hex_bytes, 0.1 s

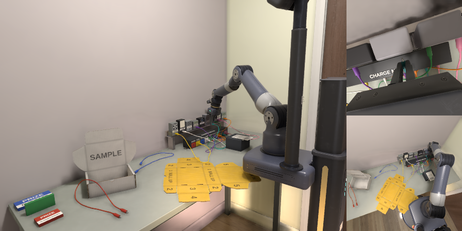R 267 433 1772, -17 97 17, 71 1 70, 10. Base. Camera 549, -1 20 98, 100 4 0

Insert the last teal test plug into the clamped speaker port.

8347FB80E800800800FFF800800800
